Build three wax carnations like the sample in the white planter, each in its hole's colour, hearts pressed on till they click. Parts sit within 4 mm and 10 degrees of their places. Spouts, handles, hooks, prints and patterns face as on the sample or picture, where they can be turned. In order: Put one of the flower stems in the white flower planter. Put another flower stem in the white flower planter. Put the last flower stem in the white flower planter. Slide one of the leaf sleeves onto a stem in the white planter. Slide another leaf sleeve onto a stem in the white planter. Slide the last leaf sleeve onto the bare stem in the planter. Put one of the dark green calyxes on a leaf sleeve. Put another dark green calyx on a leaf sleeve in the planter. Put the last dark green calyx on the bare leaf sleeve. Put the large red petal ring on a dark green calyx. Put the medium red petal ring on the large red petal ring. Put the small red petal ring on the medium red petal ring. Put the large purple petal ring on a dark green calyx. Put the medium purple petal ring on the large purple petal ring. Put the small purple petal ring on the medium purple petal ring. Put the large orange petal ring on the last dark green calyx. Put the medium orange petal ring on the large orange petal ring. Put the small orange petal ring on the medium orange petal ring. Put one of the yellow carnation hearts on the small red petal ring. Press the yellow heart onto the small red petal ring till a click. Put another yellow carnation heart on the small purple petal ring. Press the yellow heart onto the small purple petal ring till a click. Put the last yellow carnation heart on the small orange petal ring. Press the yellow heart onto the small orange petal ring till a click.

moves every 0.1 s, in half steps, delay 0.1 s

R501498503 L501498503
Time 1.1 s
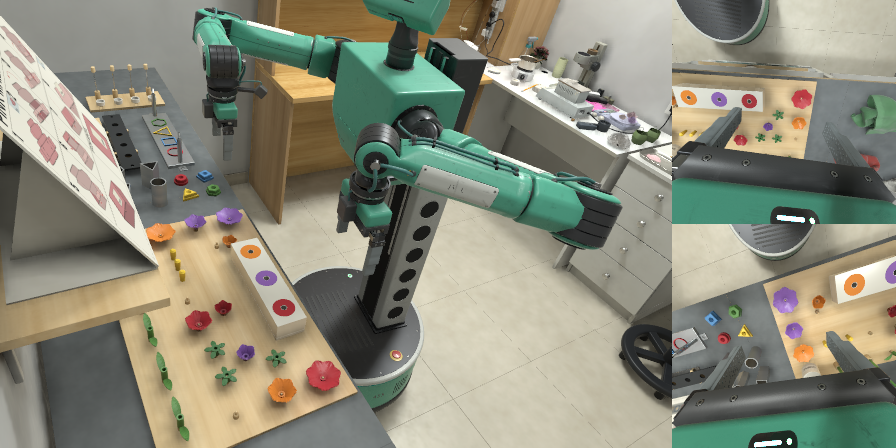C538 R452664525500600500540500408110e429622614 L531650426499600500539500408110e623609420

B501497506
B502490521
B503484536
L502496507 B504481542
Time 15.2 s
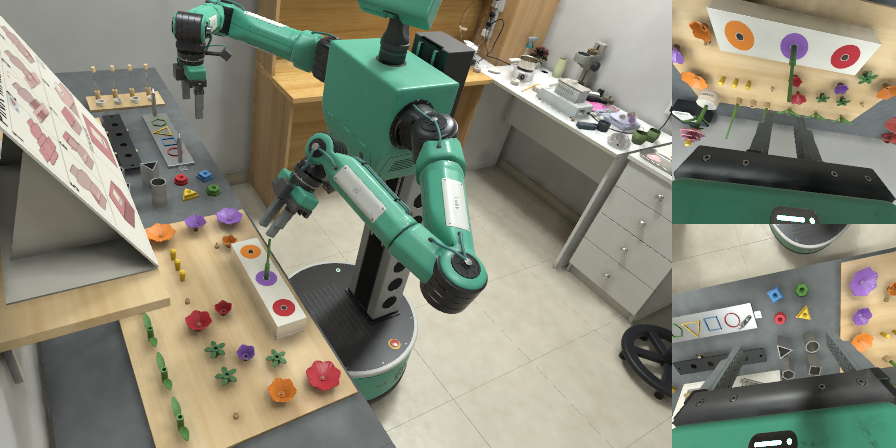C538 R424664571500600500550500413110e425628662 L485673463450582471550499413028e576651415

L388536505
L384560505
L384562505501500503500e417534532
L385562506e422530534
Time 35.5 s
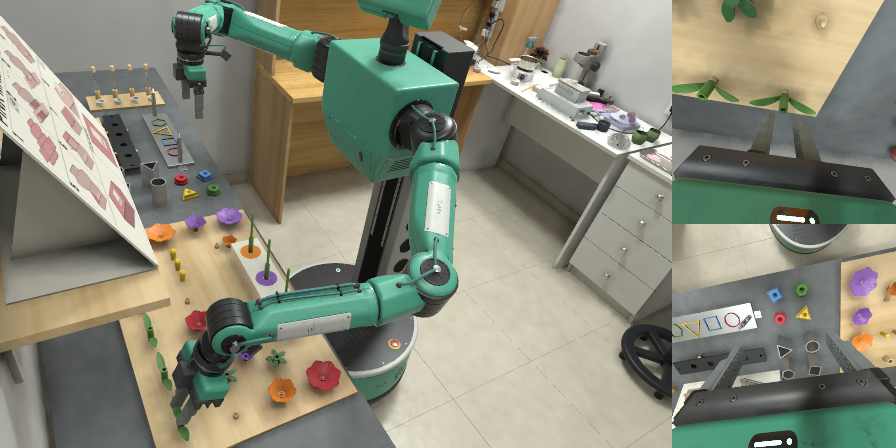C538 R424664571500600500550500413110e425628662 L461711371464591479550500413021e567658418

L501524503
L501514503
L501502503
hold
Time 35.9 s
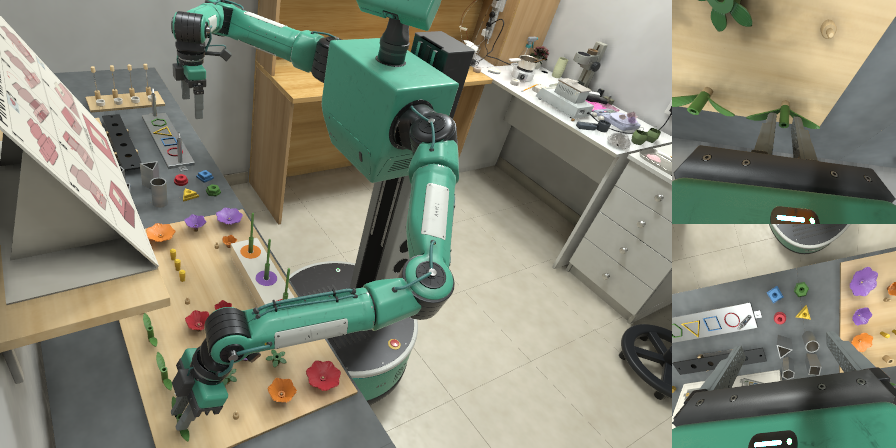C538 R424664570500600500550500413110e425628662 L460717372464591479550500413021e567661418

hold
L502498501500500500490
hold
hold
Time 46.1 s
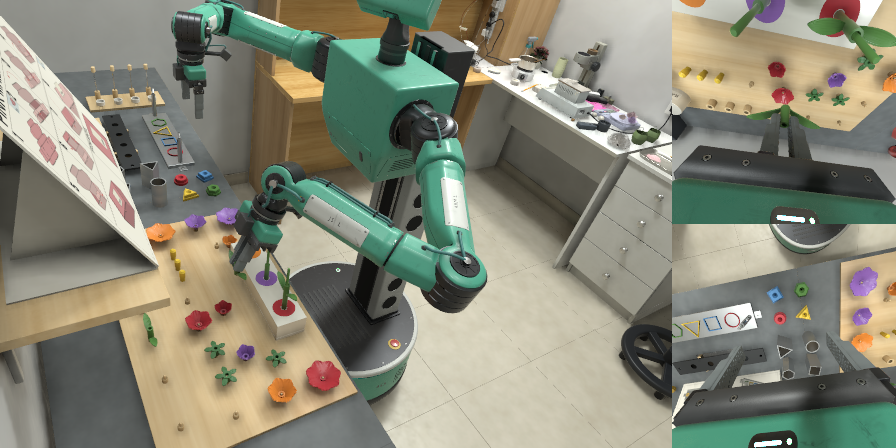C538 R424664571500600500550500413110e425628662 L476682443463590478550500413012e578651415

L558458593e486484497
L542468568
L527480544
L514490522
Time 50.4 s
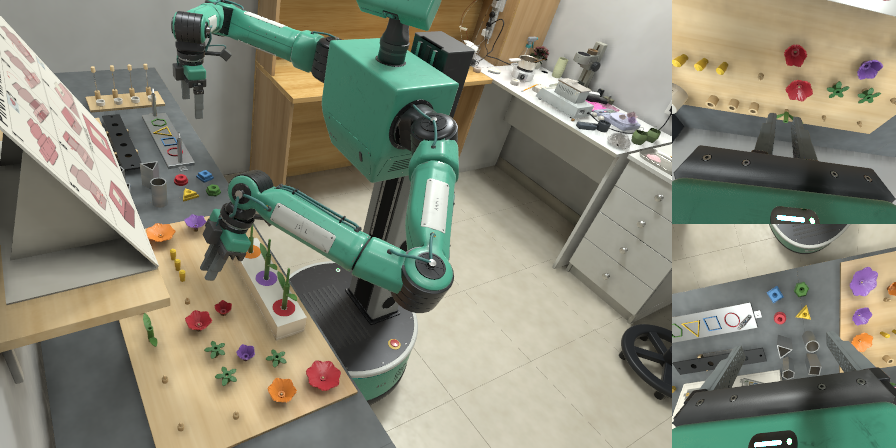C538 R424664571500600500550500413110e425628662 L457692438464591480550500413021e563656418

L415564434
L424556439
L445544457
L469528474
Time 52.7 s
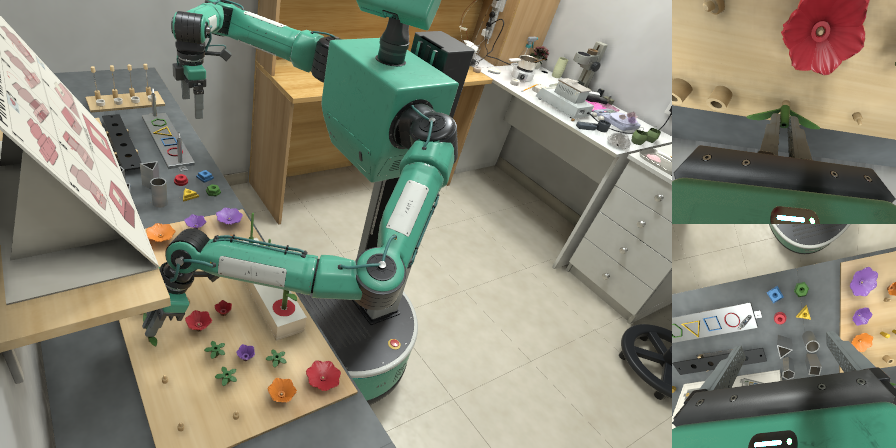C538 R423664571500600500550500413110e425628662 L433717419464591479550500413012e546665425

L506462506
L523446531e510478489
L542436562e522476485
L556436581e529480485
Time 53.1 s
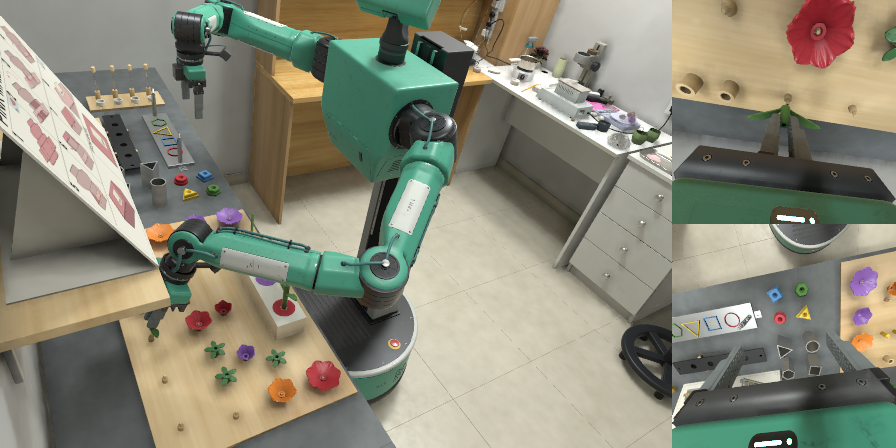C538 R423664571500600500550500413110e425628662 L435710422464591479550500413011e548662424

L563440592
L565444597
L567444598
L566446600
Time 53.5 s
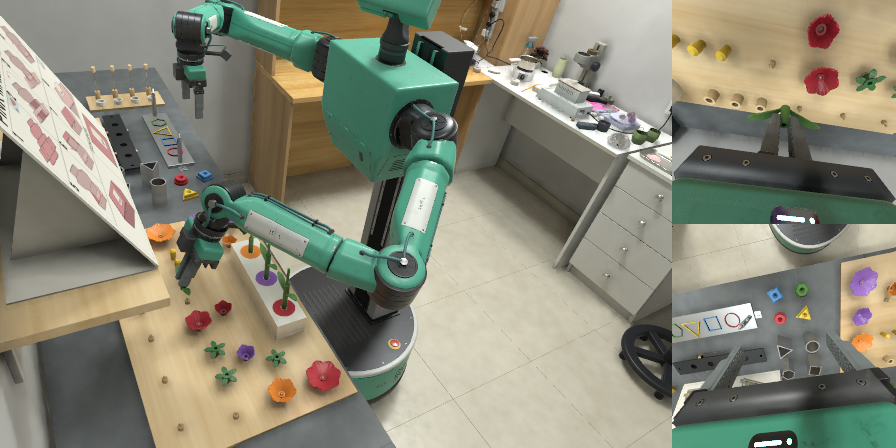C538 R424664571500600500550500413110e425628662 L447696442463591479550500413011e554658421

L566444600e492484497
L567442598e483480500
L565444597e473482503
L562448594
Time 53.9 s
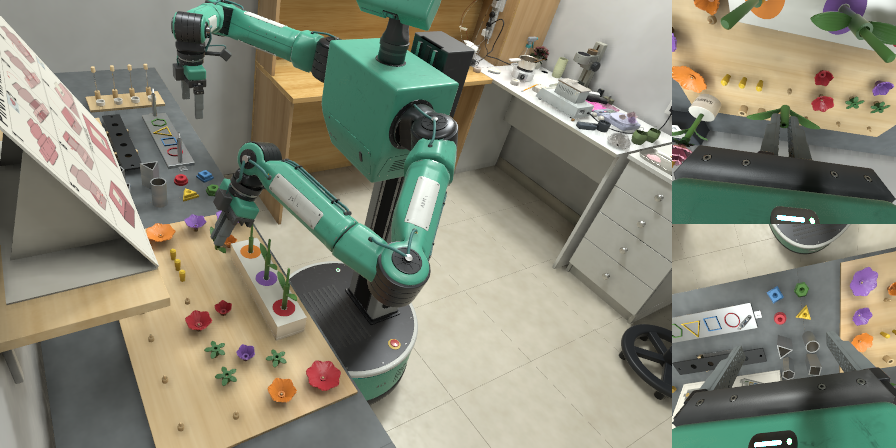C538 R424664571500600500550500413110e425628662 L462684464463591479550500413011e554655420

L557454586e462470506
L542464562e469456504
L526476539e481458500
L514490520e492474497
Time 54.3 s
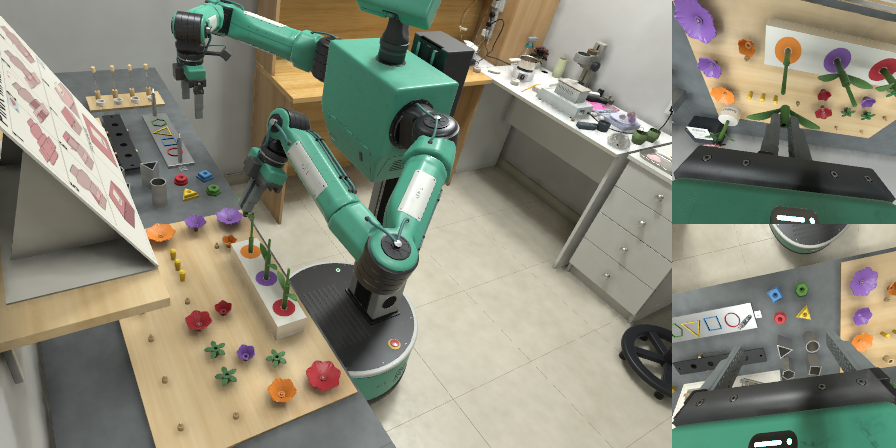C538 R423664571500600500550500413110e425628662 L472675480463591479550500413011e546648421

hold
hold
hold
L508500503
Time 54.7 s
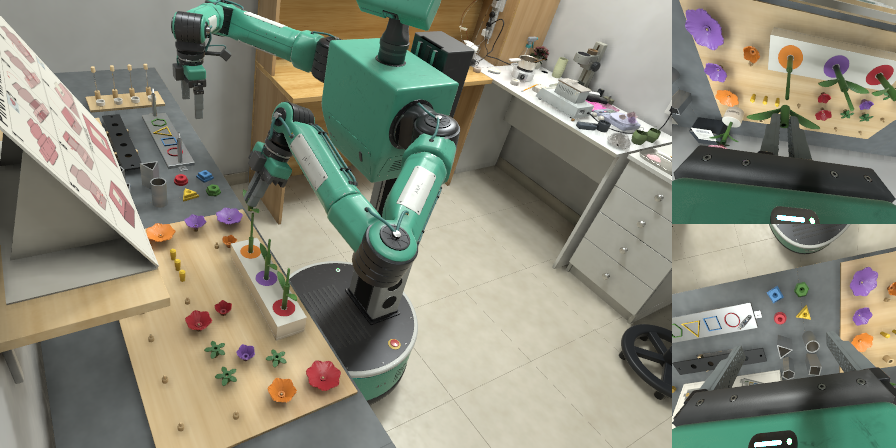C538 R423664571500600500550500413110e425628662 L475673484464591479550500413011e545645421

L511502504
L509506503
L508510503
L504512501
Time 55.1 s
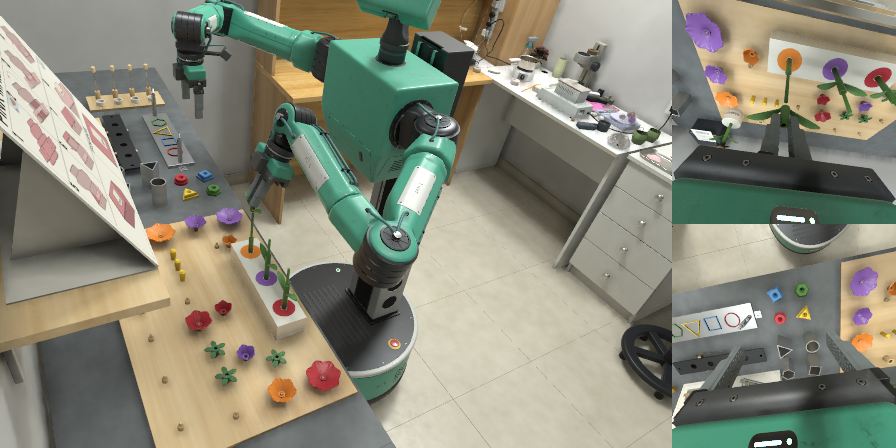C538 R424664571500600500550500413110e425628662 L476674485464591479550500413011e546645421

L502516501
L502526501
L504536501
L504548501
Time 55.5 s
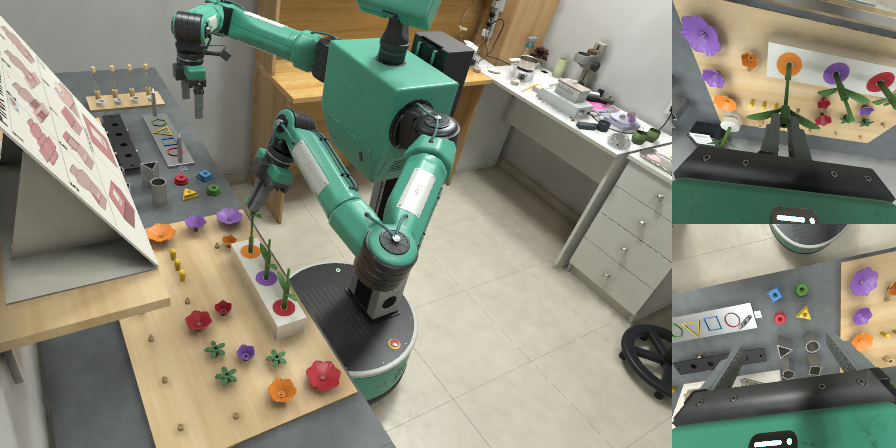C538 R423664571500600500550500413110e425628662 L476679485464591479550500413011e546648421

L502556501
L502554501
L502546501
L504532501
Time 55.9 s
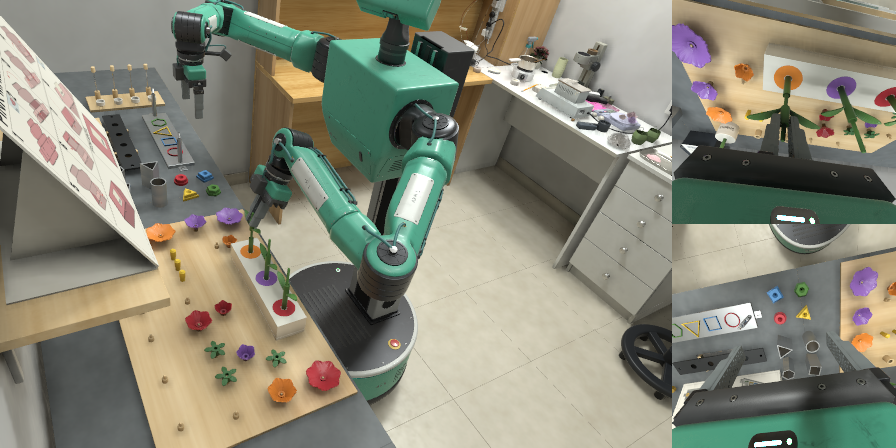C538 R423664571500600500550500413110e425628662 L476690485464591479550500413011e549654421

L504518501
L502508501
hold
hold
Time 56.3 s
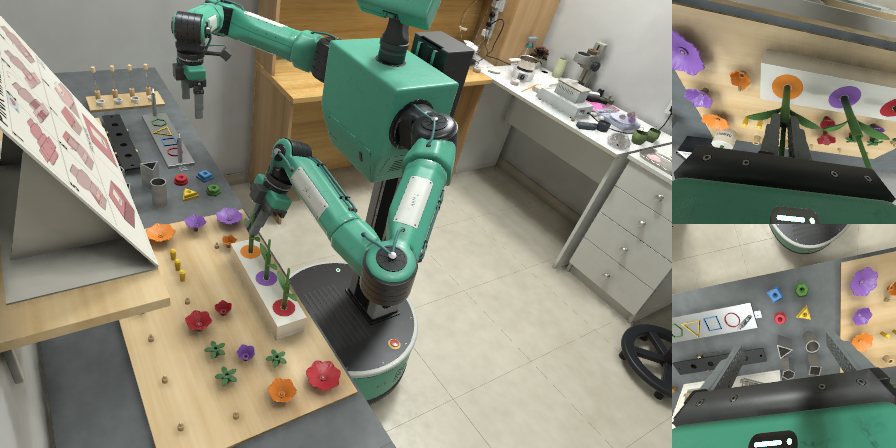C538 R423664571500600500550500413110e425628662 L476696485464591479550500413011e550657421

L502498501500500500509
hold
hold
hold
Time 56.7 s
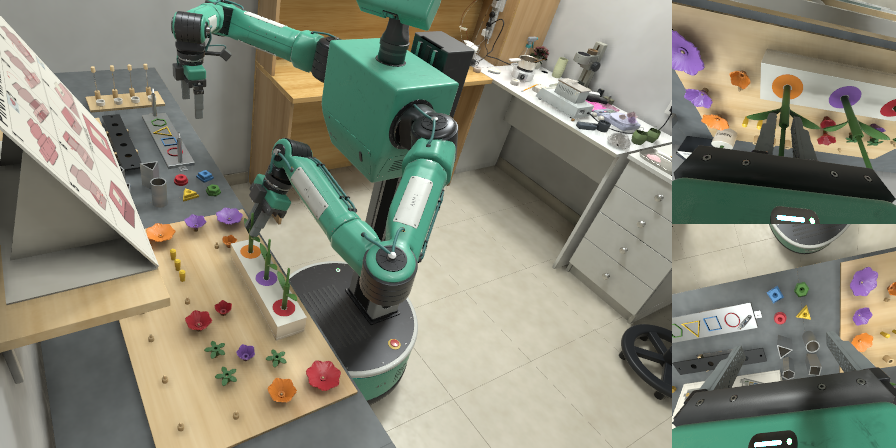C538 R423664571500600500550500413110e425628662 L476696485464591479550500413020e550657421

L502496501
L502480501
L504460501501500498500e493476495
L503426499504500495500e486458497
L503398492505500493500e487446495
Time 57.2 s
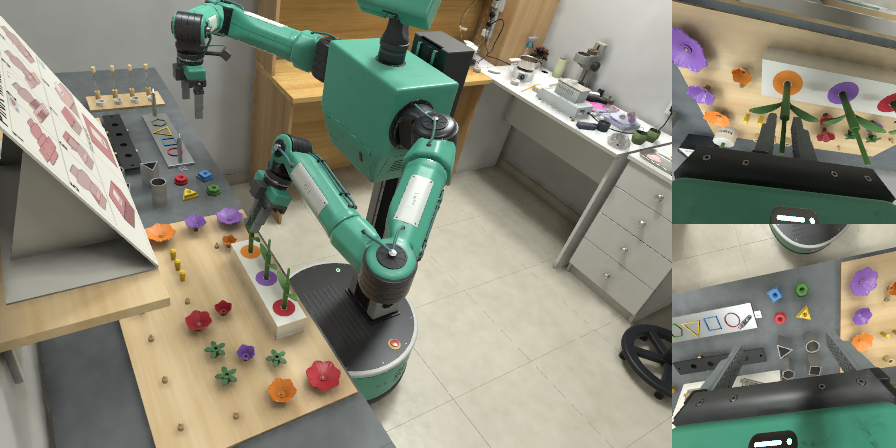C538 R423664571500600500550500413110e425628662 L476691485464591479550500413020e549655421

L499402466506502489500e508444490
L494428432507502486500
L492486408508500484500
L490542397510500484500
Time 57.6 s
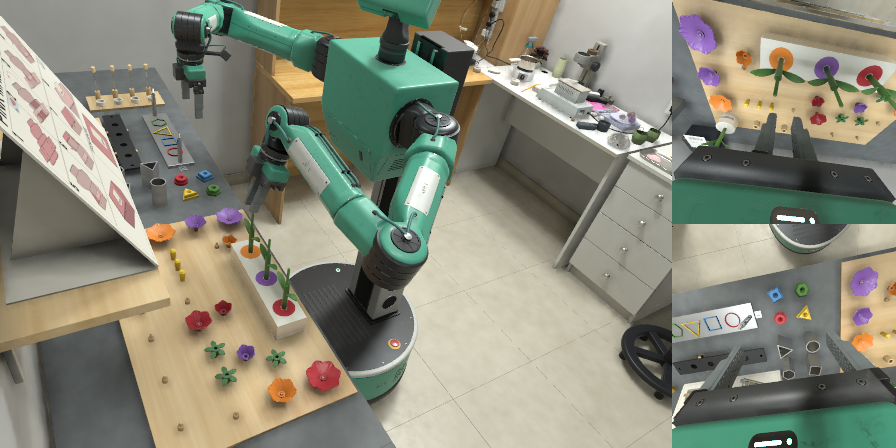C538 R423664571500600500550500413110e425628662 L476672477472595484549500413020e551643419

L489572392510500484500
L491578395508500484500
L491580399508500484500
L491580399507502486500
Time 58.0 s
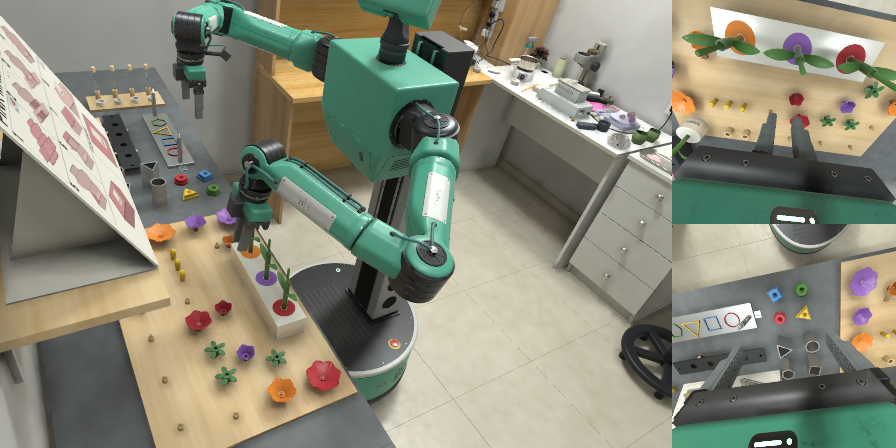C538 R424664570500600500550500413110e425628662 L473685454484598492549500413020e563648416

L489578399507502486500
L489578399505500487500e492516504
L490576403504500489500e483514505
L489568411503500492500
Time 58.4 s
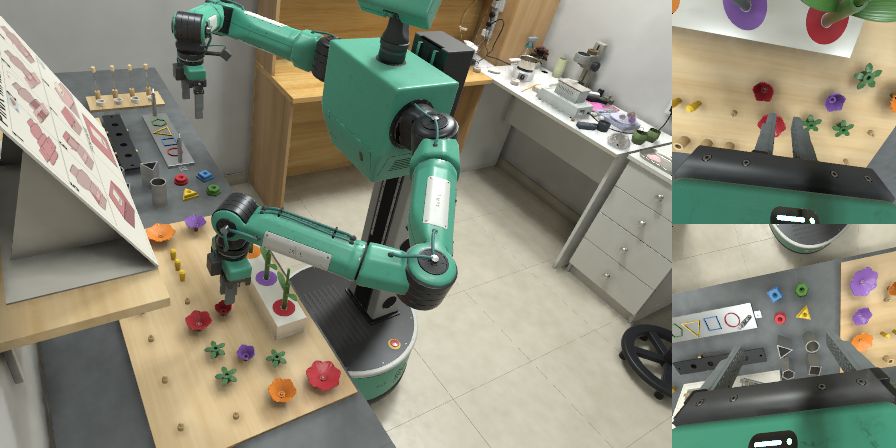C538 R424664571500600500550500413110e425628662 L471702431496600498548501412020e565652417

L491550435501500496500
L495530460
L500514483498500499500
hold
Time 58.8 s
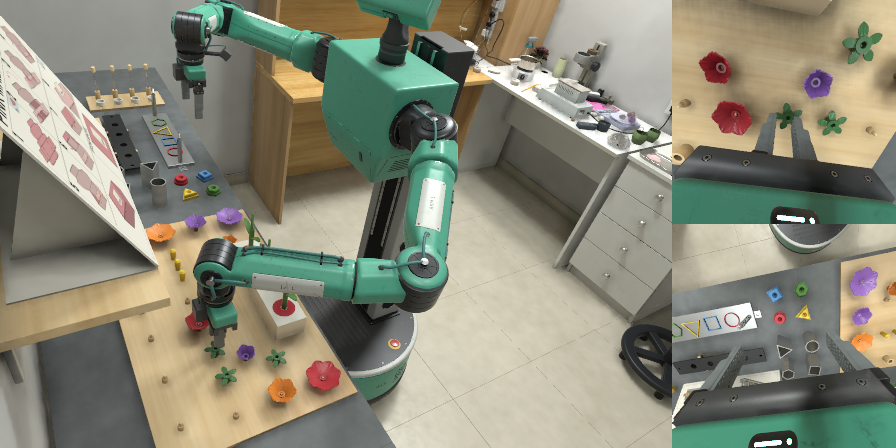C538 R424664570500600500550500413110e425628662 L469714415500600501548501412020e563655418

L499498502
hold
hold
hold
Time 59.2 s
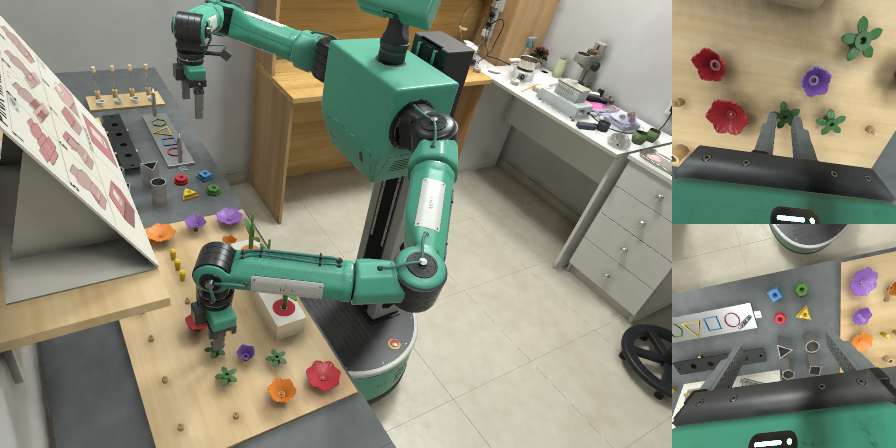C538 R424664571500600500550500413110e425628662 L469714415500600500548500412020e562656418

hold
L501496503
hold
L501498503
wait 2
L502498501500500500528
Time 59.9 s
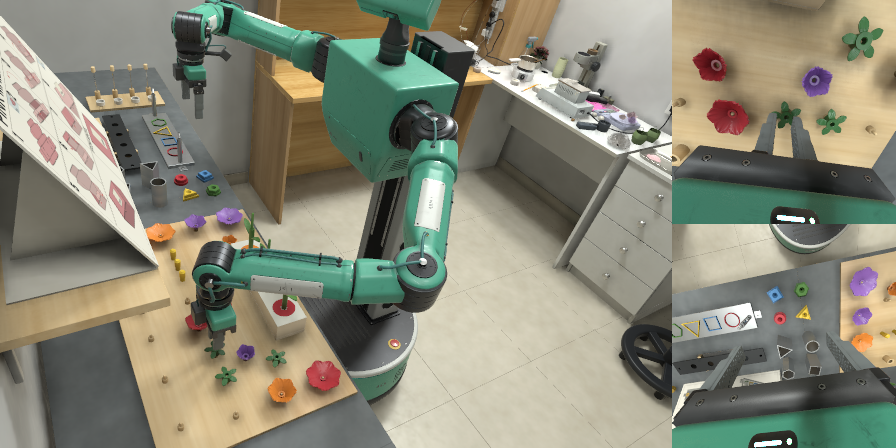C538 R424664571500600500550500413110e425628662 L469714415500600500548500412020e562656418

hold
hold
hold
L500506500
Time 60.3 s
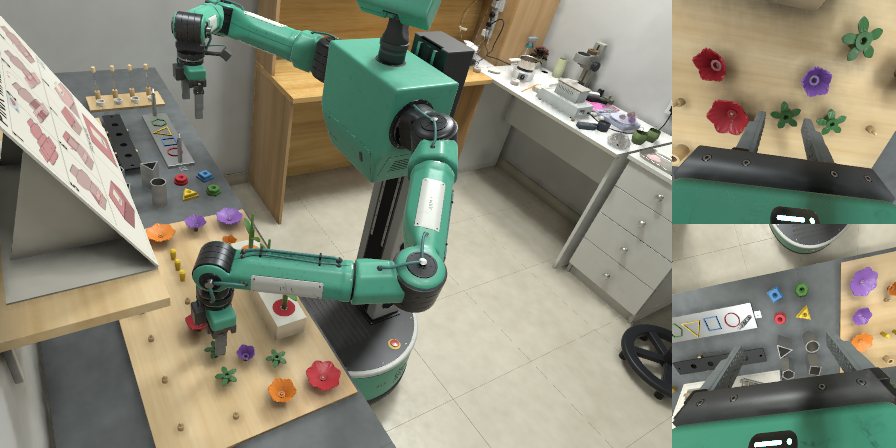C538 R424664571500600500550500413110e425628662 L469714415500600500548500412048e562656418

L498518499
L498526499
L500526500
L502520501
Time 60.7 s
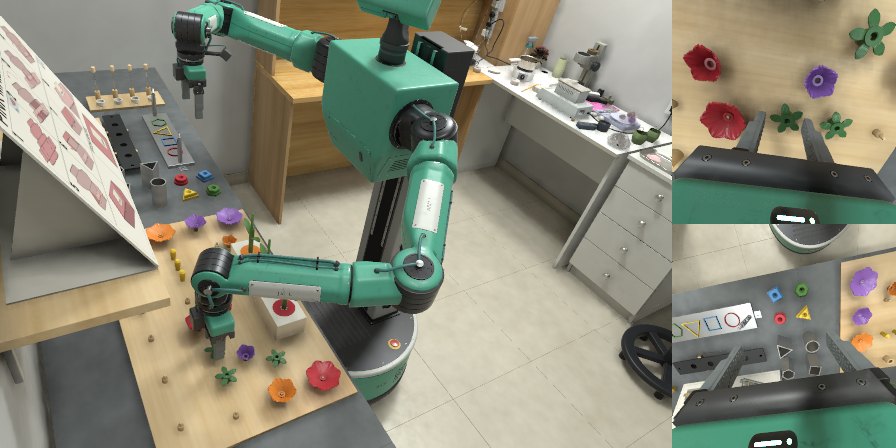C538 R424664571500600500550500413110e425628662 L468719415500600500548500412048e561657418

hold
hold
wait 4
L503498499
hold
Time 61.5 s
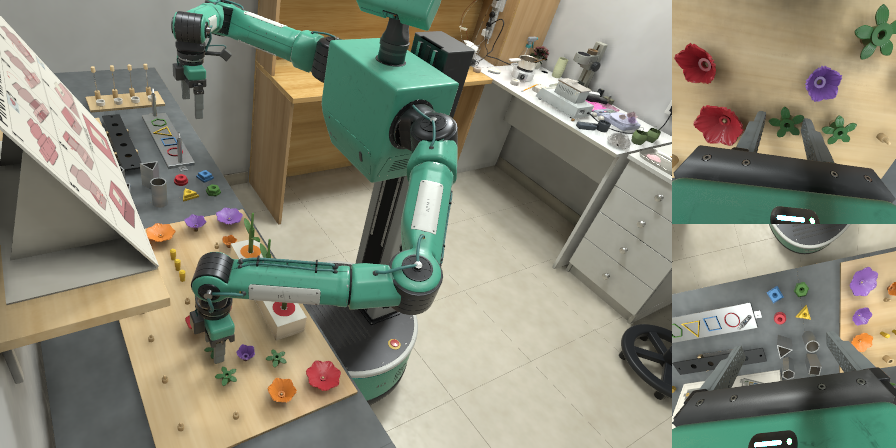C538 R424664571500600500550500413110e425628662 L468721415500600500548500412048e561658419

hold
hold
L502498501500500500493
hold
hold
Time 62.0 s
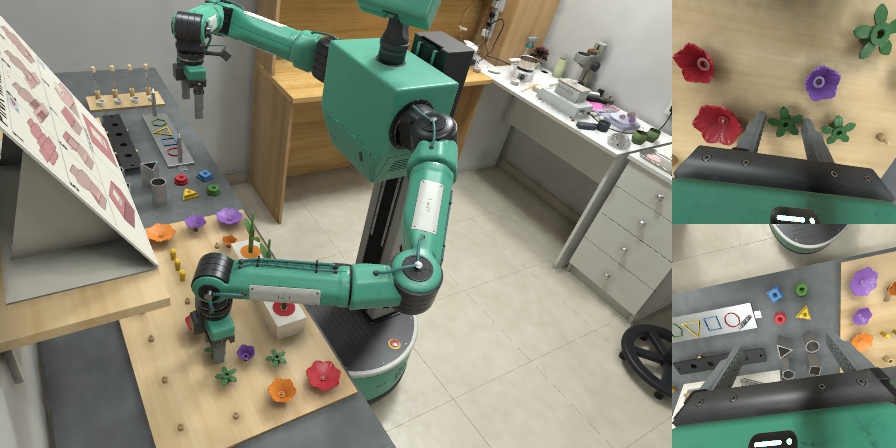C538 R424664571500600500550500413110e425628662 L468721414500600500548500412042e561658419

hold
L501496503
L501494503
L502492501
L502492501
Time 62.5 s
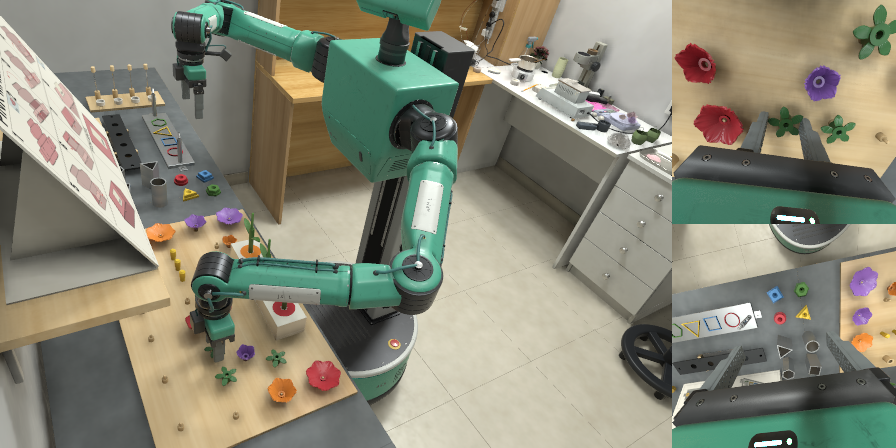C538 R424664571500600500550500413110e425628662 L468721415500600500548500412042e561658419

L502492501
L502490501
L501488503
L501486503
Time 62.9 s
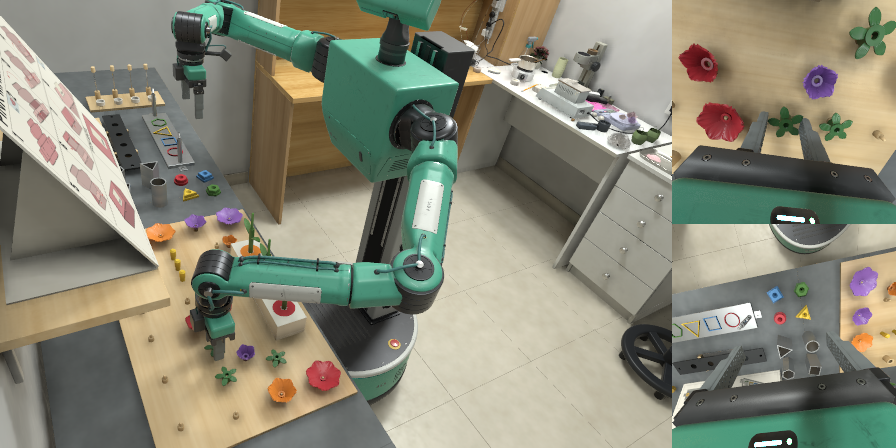C538 R424664571500600500550500413110e425628662 L468719414500600500548500412042e562658419

L501480503
L502472505
L502462524
L503452556
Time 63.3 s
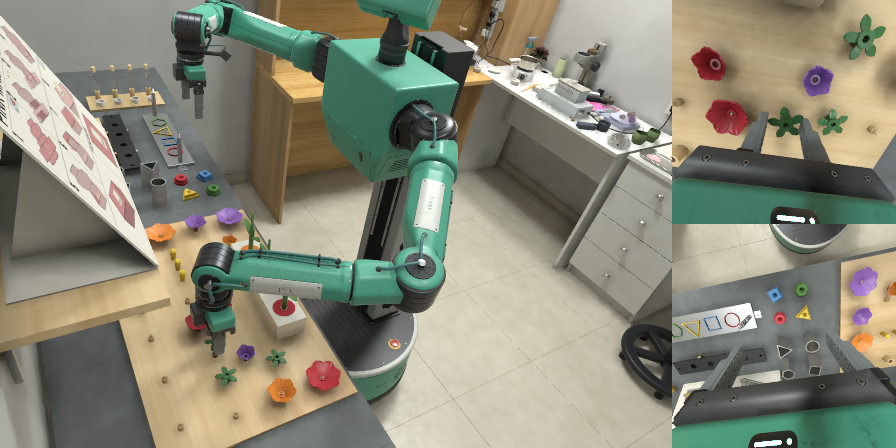C538 R424664571500600500550500413110e425628662 L468714415500600500548500412042e562656418

L507446583e492480497
L508442596500498500500
L508438603
L508440605
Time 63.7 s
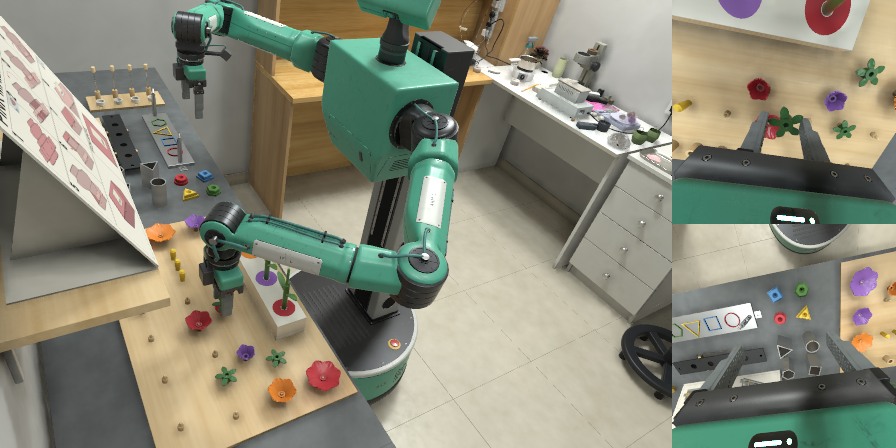C538 R424664571500600500550500413110e425628662 L469702434500600500549500413042e562652417

L506440604
L506438604
L508438605
L508440603500498500500e449478512
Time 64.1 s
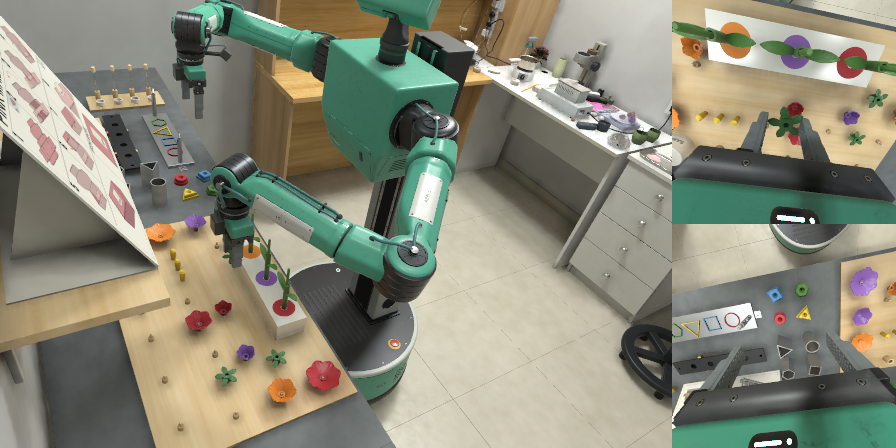C538 R423664571500600500550500413110e425628662 L470689457500600500549500413042e555650418

L509444601e447454511
L507452594e446456515
L505468576e454478516
L505488551
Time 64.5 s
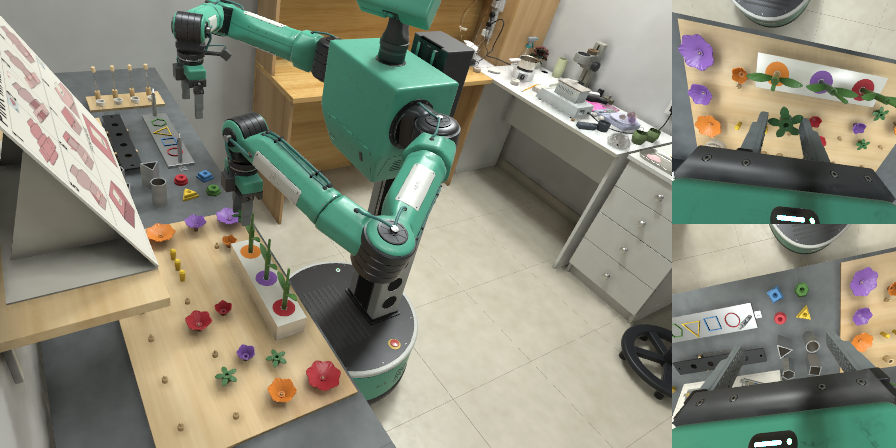C538 R424664571500600500550500413110e425628662 L472678476500600499550500413042e544642421

L504500525
L504502508
hold
L502498501
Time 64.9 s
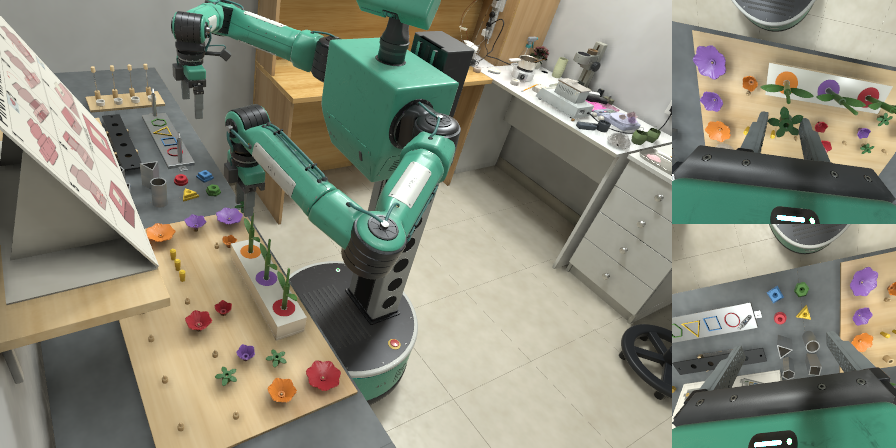C538 R423664571500600500550500413110e425628662 L472677483500600500550500413042e540642423

hold
L508498503
L516500508e503490499
L520502509e505484498
L520504509e508484496
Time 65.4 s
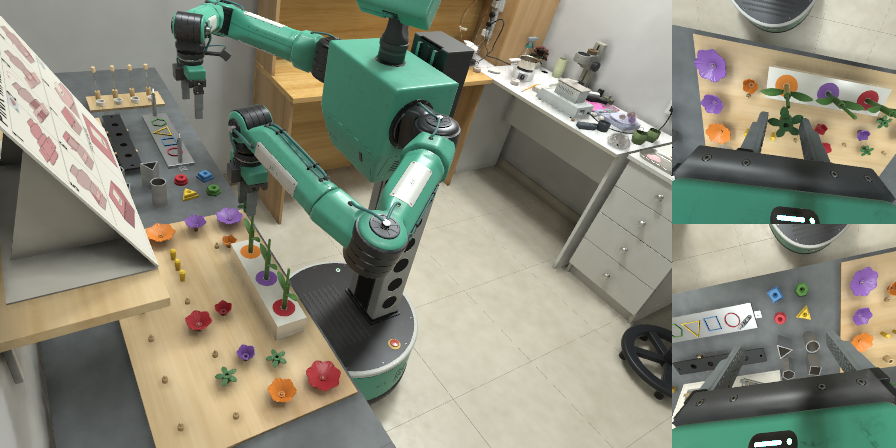C538 R423664571500600500550500413110e425628662 L474678484500600500550500413042e540641422

L516504508501498498500e503488499
L511504506
L506506502
L504512501
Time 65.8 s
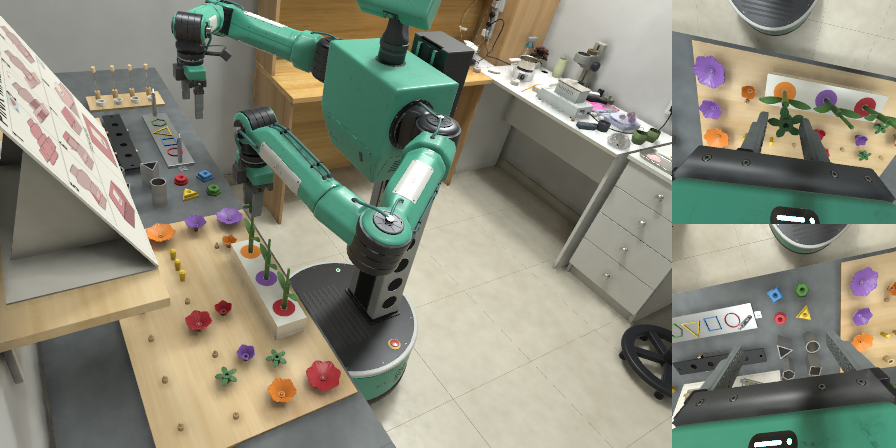C538 R423664571500600500550500413110e425628662 L476679486501600500550499414042e542638422

L502520501
L502528501
L502536501
L504542501
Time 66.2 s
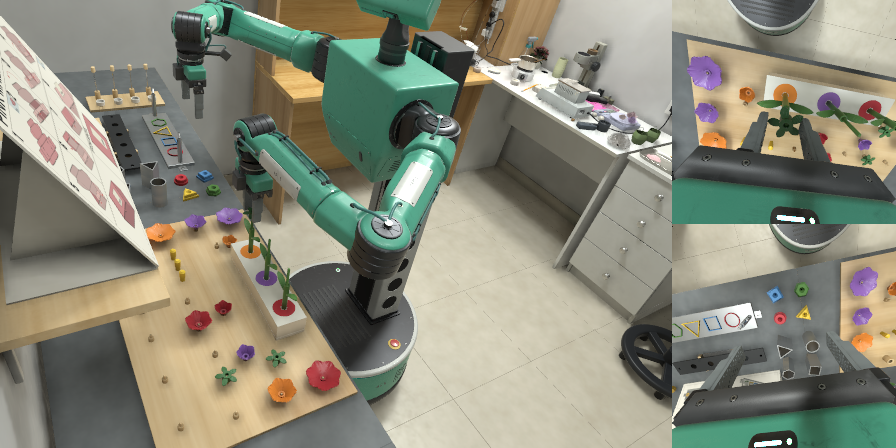C538 R424664571500600500550500413110e425628662 L476683486501600500550500414042e542641422

L503536499
L503526499
L502514501
hold
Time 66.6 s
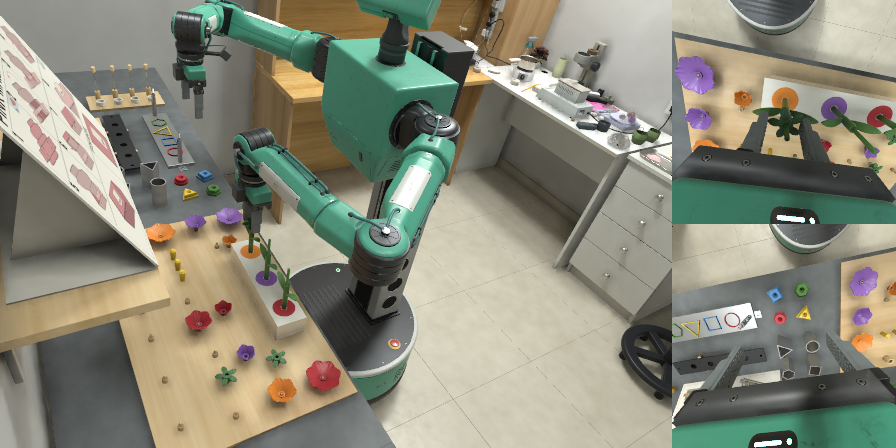C538 R423664571500600500550500413110e425628662 L476691486501600500550500414042e543645422

hold
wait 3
L504498499
hold
L503498499
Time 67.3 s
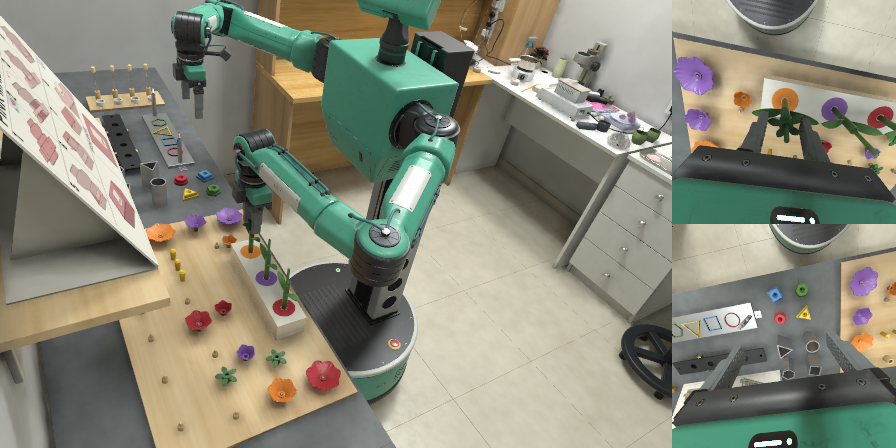C538 R423664571500600500550500413110e425628662 L477692486501600500550499414042e543646422

hold
hold
L502500501500500500511
hold
hold
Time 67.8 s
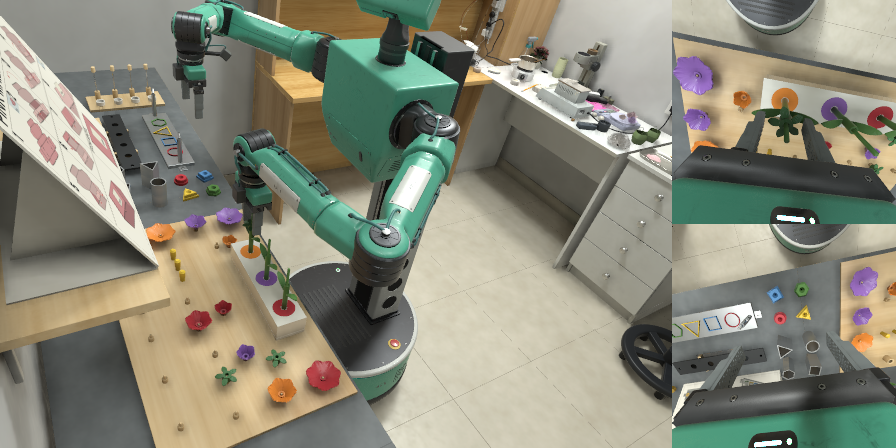C538 R423664571500600500550500413110e425628662 L477692486501600500550499414053e543646422

hold
L502494501
L502480501
L503460497
L507428487
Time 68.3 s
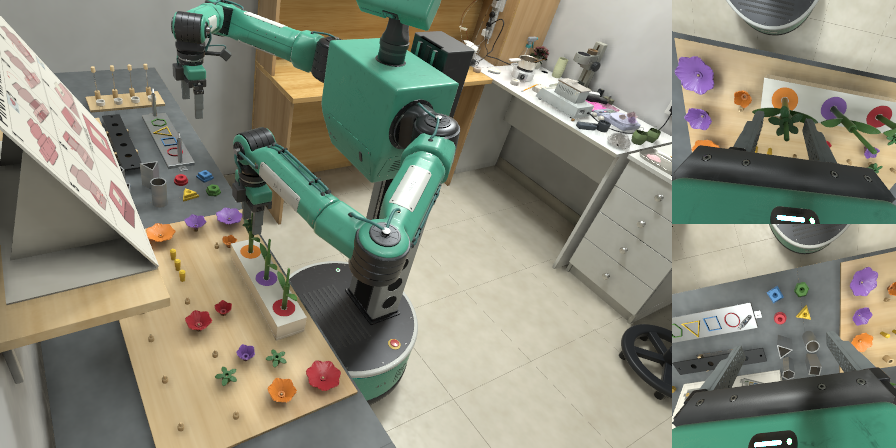C538 R423664571500600500550500413110e425628662 L477690486501600500550500414053e543645422

L513408471e519450490
L523430434
L535468400
L541510383
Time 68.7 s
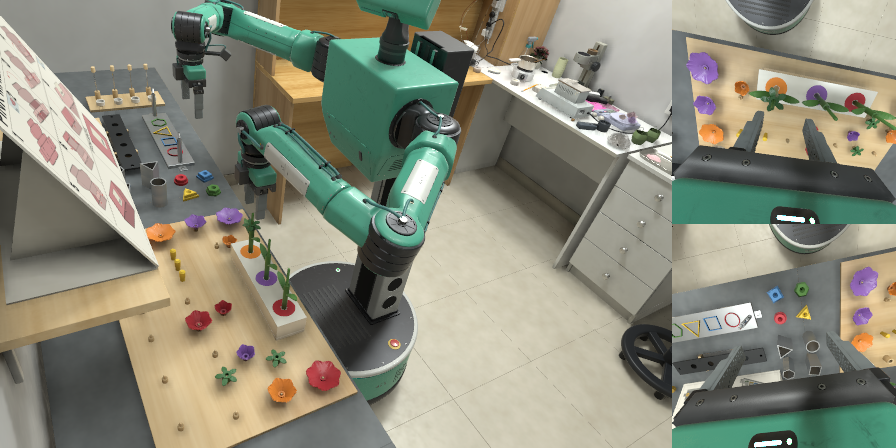C538 R423664571500600500550500413110e425628662 L479674478501600500550499414053e549636419

L542538381
L541550385499500502500
L540550387
L538550386e582504497
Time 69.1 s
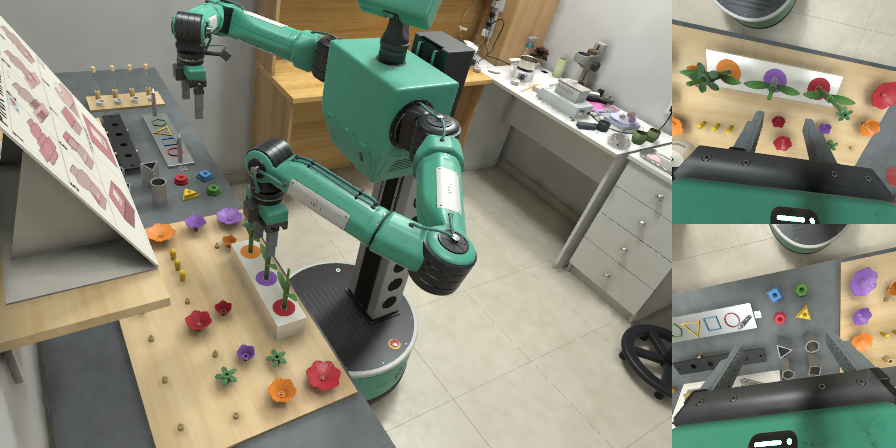C538 R424664570500600500550500413110e425628662 L488681452500600501550500414053e572640414

L538550388
L538558393
L535570400
L528584421
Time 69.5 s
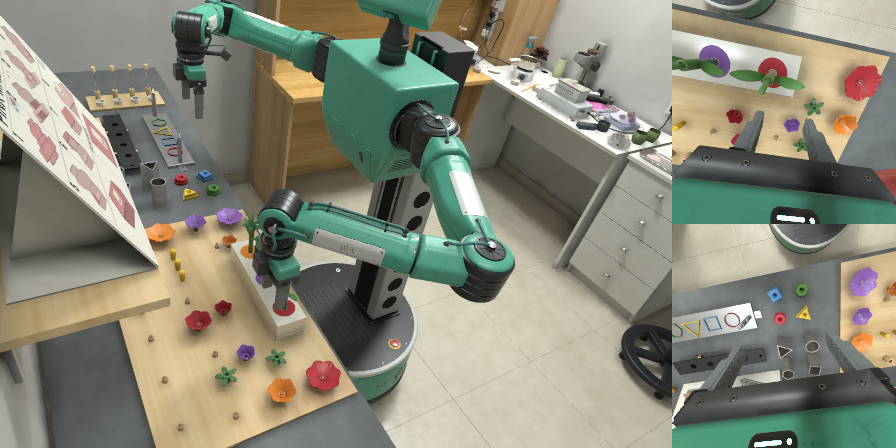C538 R424664571500600500550500413110e425628662 L497693427500600500550500414053e589641415

L519590445
L510572472
L505546491
L502520501
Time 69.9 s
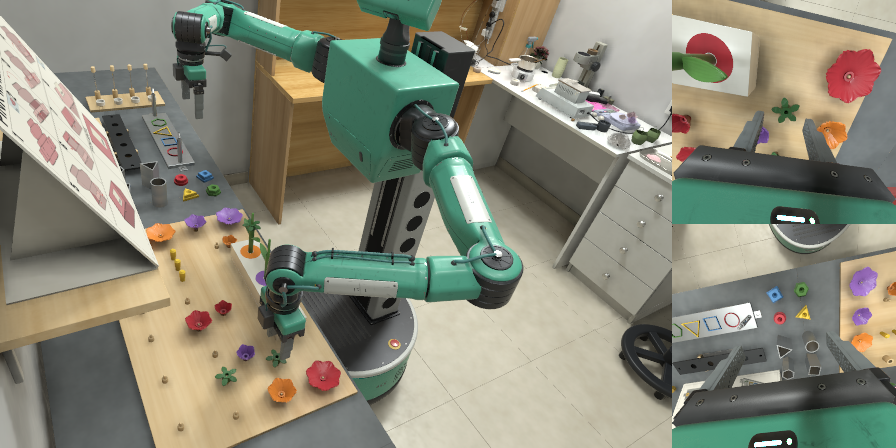C538 R424664570500600500550500413110e425628662 L501711413500600500550500414053e594646416

hold
hold
L501498503
L501498503
L501498504
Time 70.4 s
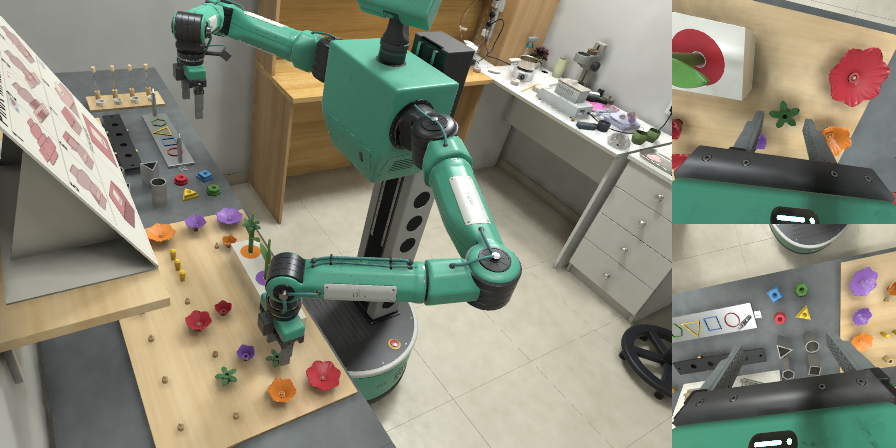C538 R424664570500600500550500413110e425628662 L501714413500600500550500414053e594646416

hold
hold
hold
L500512500500502500495
L498524499
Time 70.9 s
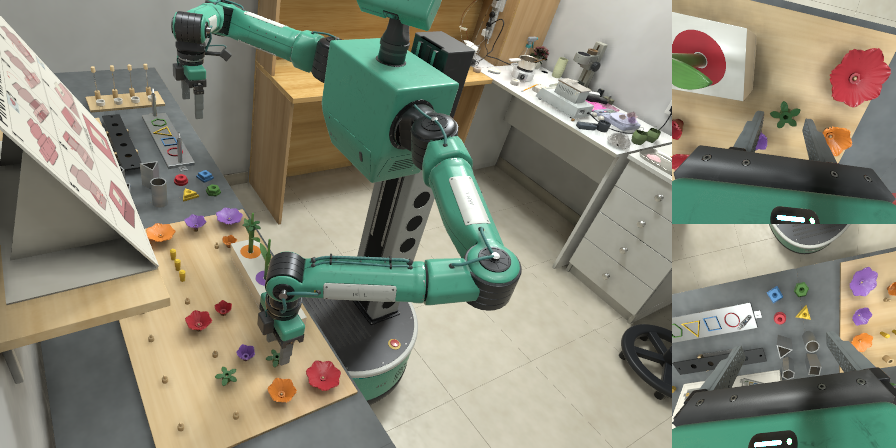C538 R424664570500600500550500413110e425628662 L501714413500600500550500414053e594646416

L498528499e485504499
L499524502
L501512503
hold
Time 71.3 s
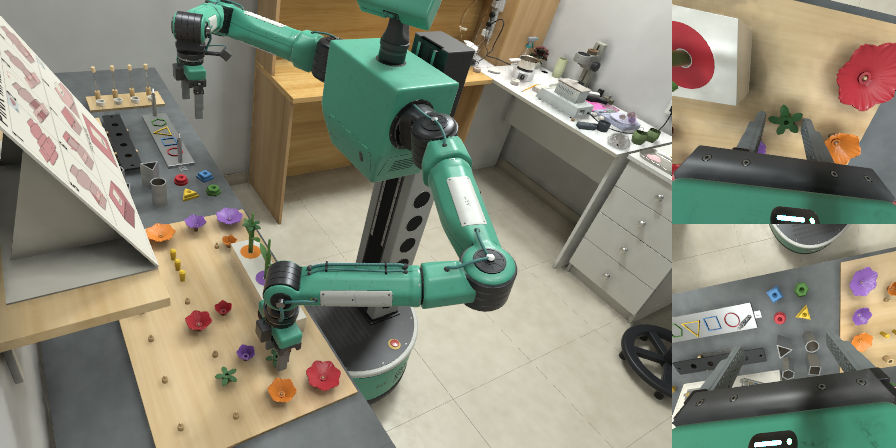C538 R424664570500600500550500413110e425628662 L501720413500600500550500413048e592647416

hold
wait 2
L502498501500500500493
hold
hold
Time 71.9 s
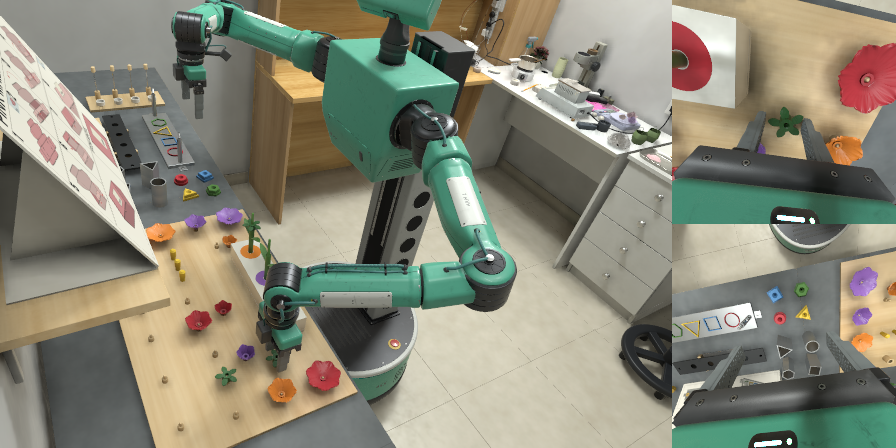C538 R424664570500600500550500413110e425628662 L501721413500600500550500413042e592648416

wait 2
L499494502
L499492502
L501492503
L502490501
